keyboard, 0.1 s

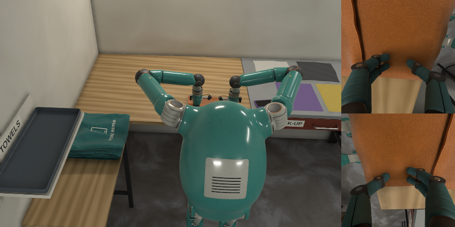R 358 1255 1526, -1 100 -1, 5 1 100, 36, tips 0 -27 145, 12 26 146, -12 27 146. L 156 1255 1547, 1 100 2, -5 2 -100, 36, tips 0 27 145, 12 -26 147, -12 -26 147. Base. Camera 2074, 0 63 78, 100 0 0

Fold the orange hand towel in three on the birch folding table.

R> s3 thumb 0 -1 1 L> s4
